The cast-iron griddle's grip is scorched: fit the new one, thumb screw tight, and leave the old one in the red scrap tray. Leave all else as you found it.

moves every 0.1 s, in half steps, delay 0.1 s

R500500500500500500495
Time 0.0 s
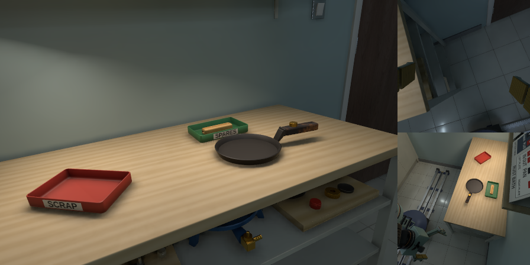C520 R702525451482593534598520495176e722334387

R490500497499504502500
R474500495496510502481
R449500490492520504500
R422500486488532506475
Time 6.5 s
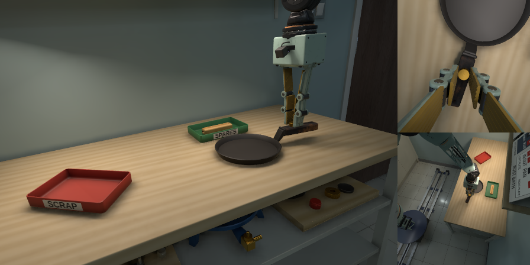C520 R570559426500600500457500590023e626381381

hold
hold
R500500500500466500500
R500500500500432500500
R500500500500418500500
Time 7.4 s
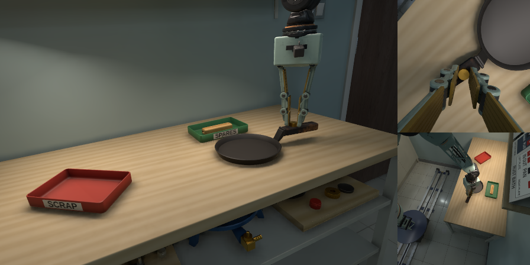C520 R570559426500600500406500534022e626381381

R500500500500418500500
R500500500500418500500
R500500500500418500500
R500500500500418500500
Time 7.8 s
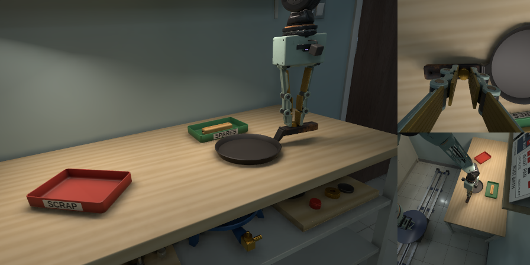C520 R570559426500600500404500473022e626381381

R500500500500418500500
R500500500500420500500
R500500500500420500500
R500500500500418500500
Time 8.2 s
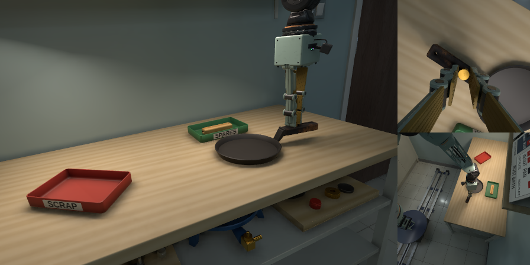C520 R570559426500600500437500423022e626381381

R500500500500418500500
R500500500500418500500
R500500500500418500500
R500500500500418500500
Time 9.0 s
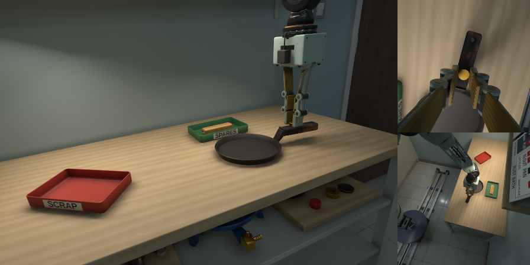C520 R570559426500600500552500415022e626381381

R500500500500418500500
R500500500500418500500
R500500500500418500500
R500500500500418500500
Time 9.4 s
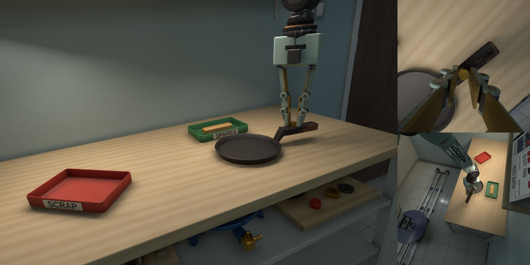C520 R570559426500600500592500460022e626381381

R500500500500418500500
R500500500500418500500
R500500500500420500500
R500500500500418500500
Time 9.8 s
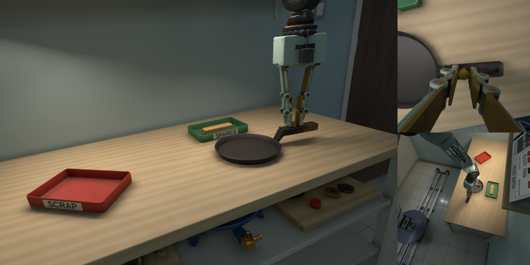C520 R570559426500600500598500521022e626381381

R500500500500424500500
R500500500500452500500
hold
R500500500500498500500
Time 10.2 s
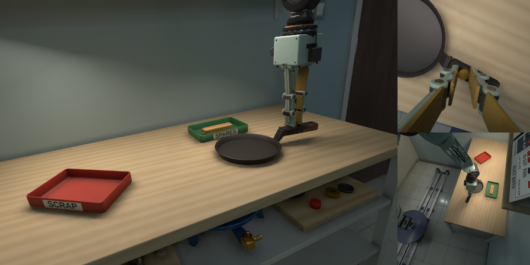C520 R570559426500600500580500561022e626381381

hold
R500500500500500500510
hold
hold
hold
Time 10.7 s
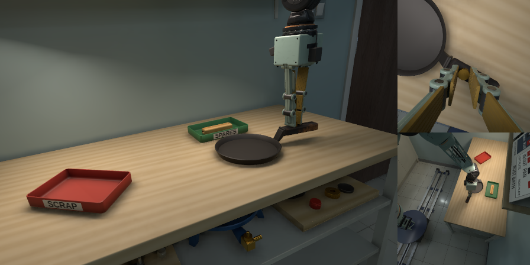C520 R570559426500600500580500561033e626381381

hold
hold
R500500500500506500500
R500500500500534500500
R500500500500564500500
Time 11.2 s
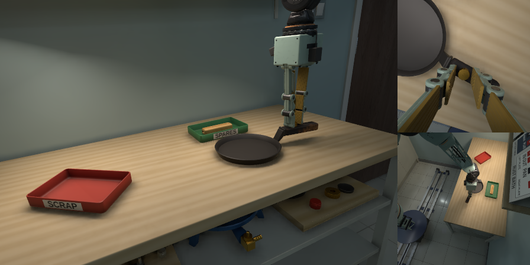C520 R570559426500600500582500557033e626381381

R500500500500580500500
R500500500500582500500
R500500500500582500500
R500500500500582500500
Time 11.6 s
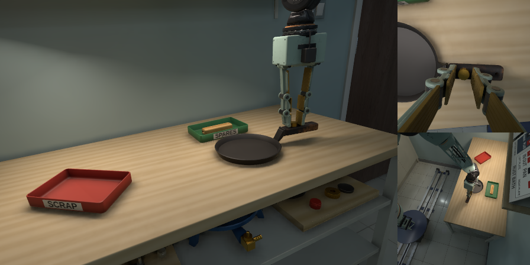C520 R570559426500600500600500502033e626381381

R500500500500582500500
R500500500500582500500
R500500500500582500500
R500500500500582500500
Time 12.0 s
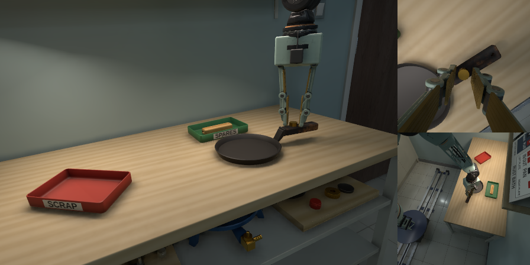C520 R570559426500600500583500444033e626381381

R500500500500582500500
R500500500500580500500
R500500500500580500500
R500500500500580500500
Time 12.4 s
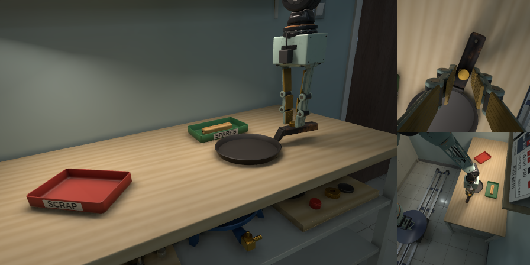C520 R570559426500600500535500406033e626381381

R500500500500582500500
R500500500500582500500
R500500500500582500500
R499500502500582500500
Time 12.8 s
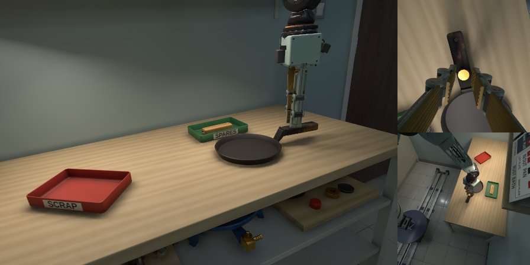C520 R570559426500600500475500403033e626381381

R499500502500580500500
R500500500500580500500
R501500498500582500500
R500500500500582500500
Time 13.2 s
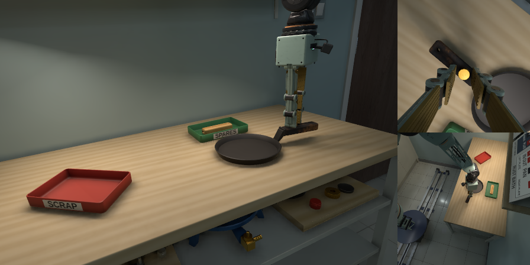C520 R570559426500600500424500435033e626381381

R500500500500582500500
R500500500500582500500
R500500500500580500500
R500500500500582500500
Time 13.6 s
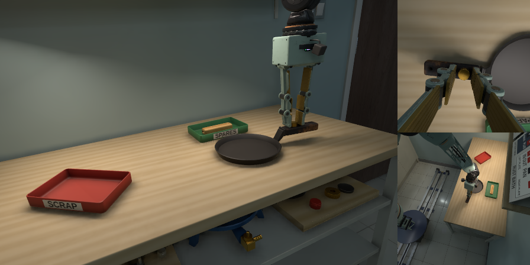C520 R570559426500600500400500491033e626381381

R500500500500582500500
R500500500500582500500
R500500500500580500500
R500500500500582500500
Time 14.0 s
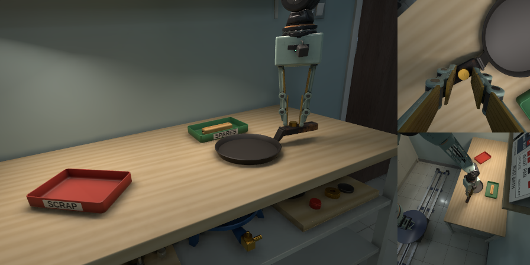C520 R570559426500600500413500550033e626381381

R500500500500582500500
R500500500500582500500
R500500500500580500500
R500500500500580500500
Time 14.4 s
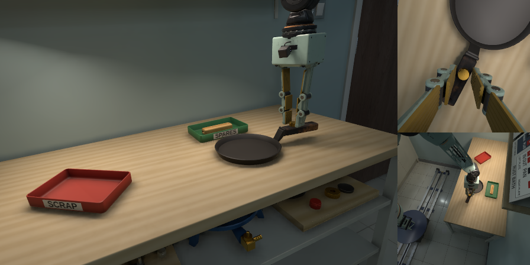C520 R570559426500600500458500591033e626381381

R500500500500582500500
R500500500500582500500
R500500500502582501500
R500500500502576501500
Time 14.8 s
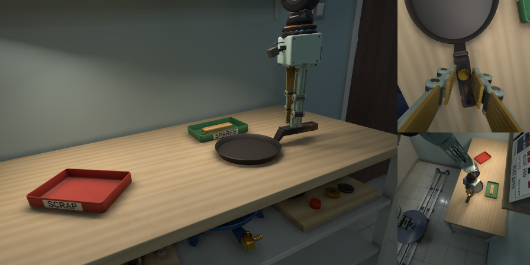C520 R570559426500600500518500598033e626381381

R501500498500546500500
R500500500500516500500
hold
hold
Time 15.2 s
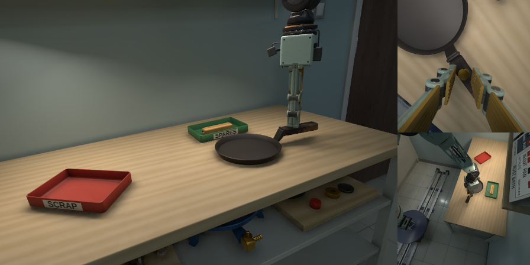C520 R570559426500600500545500589033e626381381

R500500500500498500480
hold
hold
hold
hold
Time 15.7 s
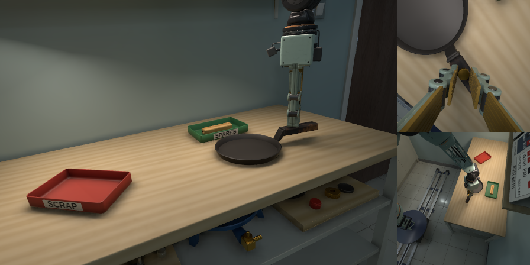C520 R570559426500600500545500589023e626381381

hold
R500500500500494500500
R500500500500466500500
R500500500500436500500
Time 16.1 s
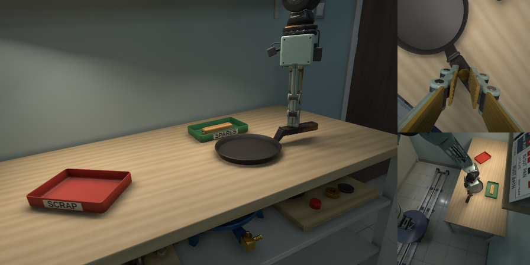C520 R570559426500600500541500591022e626381381

R500500500500422500500
R500500500500420500500
R500500500500418500500
R500500500500418500500
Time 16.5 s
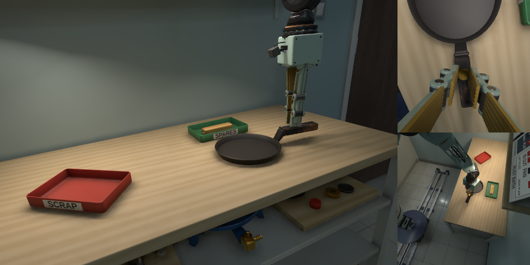C520 R570559426500600500484500599022e626381381

R500500500500418500500
R500500500500418500500
R500500500500418500500
R500500500500418500500
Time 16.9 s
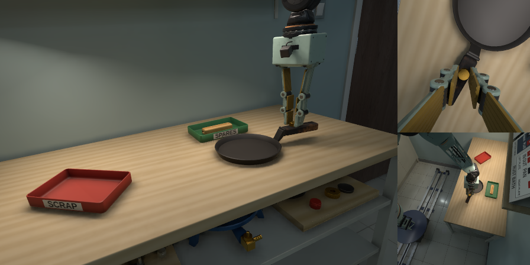C520 R570559426500600500430500571022e626381381

R500500500500420500500
R500500500500418500500
R500500500500418500500
R500500500500418500500
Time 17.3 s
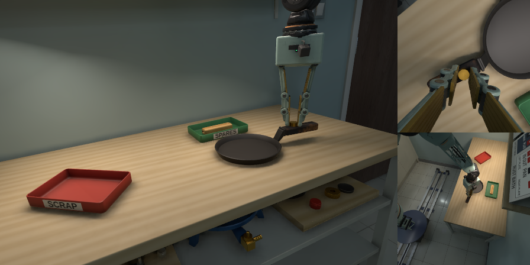C520 R570559426500600500402500517022e626381381

R500500500500420500500
R500500500500420500500
R500500500500418500500
R500500500500418500500
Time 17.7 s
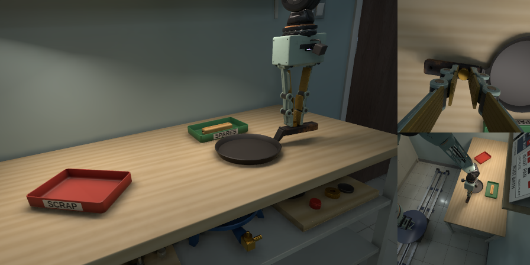C520 R570559426500600500409500458022e626381381

R500500500500418500500
R500500500500418500500
R500500500500418500500
R500500500500420500500
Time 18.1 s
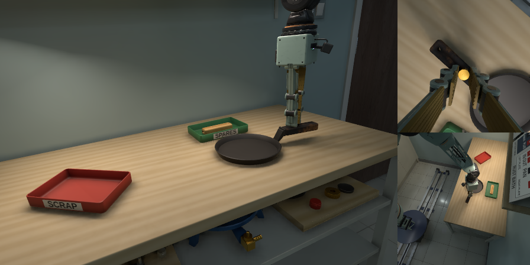C520 R570559426500600500450500413022e626381381

R500500500500418500500
R500500500500418500500
R500500500500418500500
R500500500500418500500
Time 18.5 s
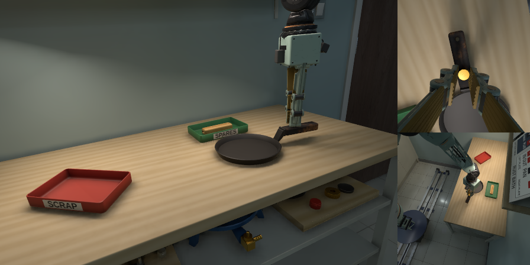C520 R570559426500600500509500400022e626381381

R500502500500420500500
R500502500500418500500
R500502500500418500500
R500502500500418500500
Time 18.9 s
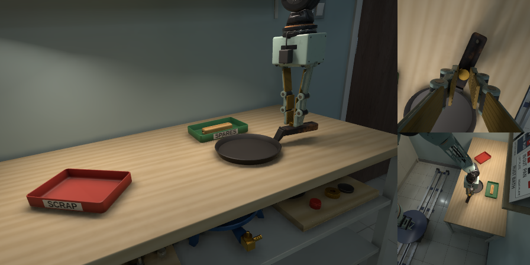C520 R570559426500600500565500424022e626381381

R500502500500420500500
R500502500500418500500
R500502500500418500500
R500502500500418500500
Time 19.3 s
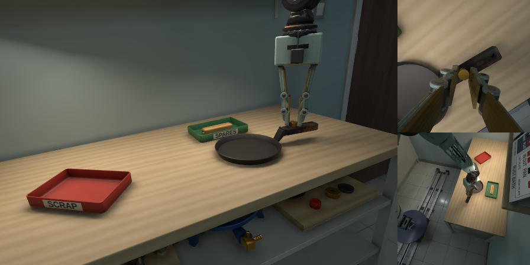C520 R570559426500600500597500475022e626381381

R500502500500418500500
R500502500500418500500
R500502500500420500500
R500502500500424500500
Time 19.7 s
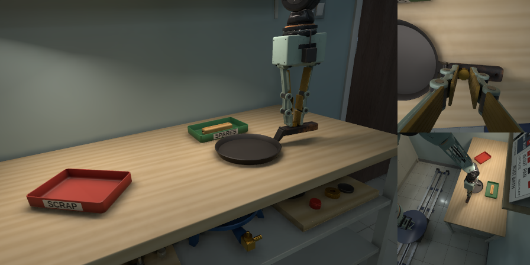C520 R570559426500600500594500535022e626381381

R500502500500452500500
hold
hold
hold
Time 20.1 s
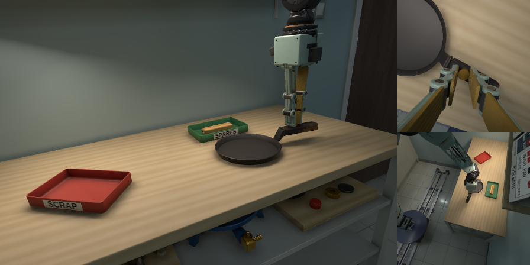C520 R570559426500600500579500561022e626381381

R500502500500500500510
hold
hold
hold
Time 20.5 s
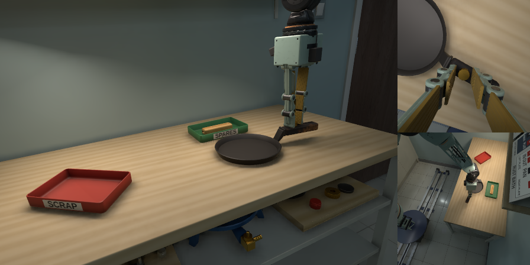C520 R570559426500600500579500561033e626381381

R500498500
R500496500
R500496500500520500500
R500498500500552500500
R500500500500574500500
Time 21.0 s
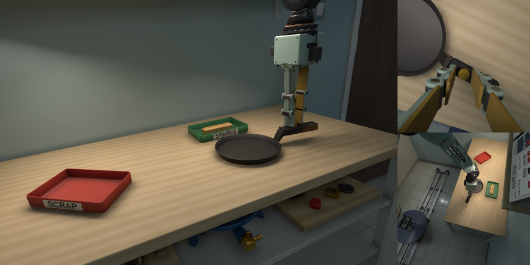C520 R570559426500600500585500552033e626380380

R500500500500582500500
R500500500500582500500
R500500500500582500500
R500500500500582500500
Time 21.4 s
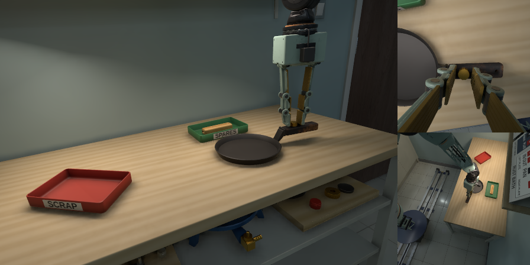C520 R570559426500600500600500494033e626380380

R500500500500582500500
R500500500500582500500
R500500500500582500500
R500500500500582500500
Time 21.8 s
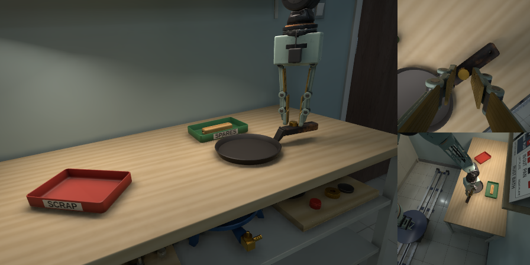C520 R570559426500600500578500438033e626380380

R500500500500582500500
R500500500500580500500
R500500500500580500500
R500500500500582500500
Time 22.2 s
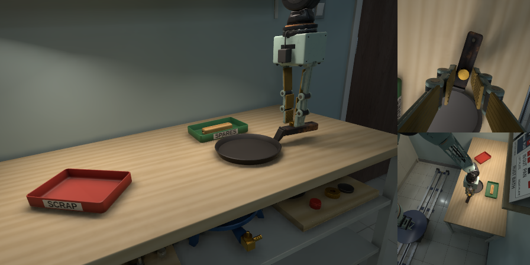C520 R570559426500600500528500404033e626380380

R500500500500582500500
R500500500500582500500
R500500500500582500500
R500500500500582500500
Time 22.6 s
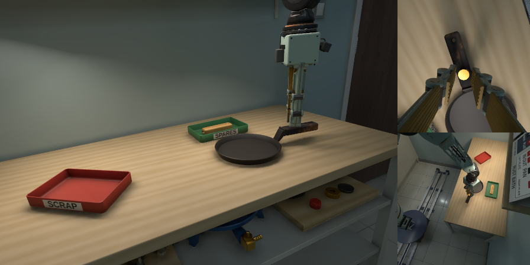C520 R570559426500600500468500405033e626380380

R500500500500582500500
R500500500500582500500
R500500500500582500500
R500500500500580500500
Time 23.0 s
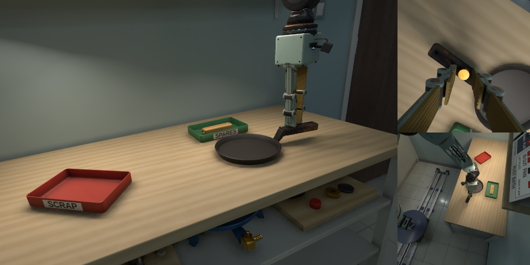C520 R570559426500600500419500442033e626380380

R500500500500580500500
R500500500500580500500
R500500500500582500500
R500500500500582500500
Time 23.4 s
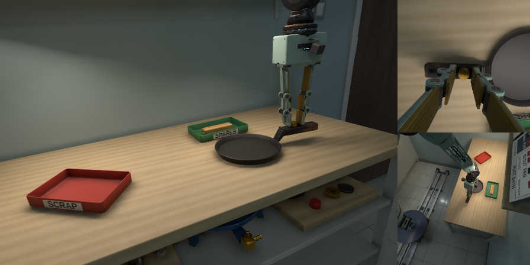C520 R570559426500600500400500498033e626381380

R500500500500582500500
R500500500500582500500
R500500500500582500500
R500500500500582500500
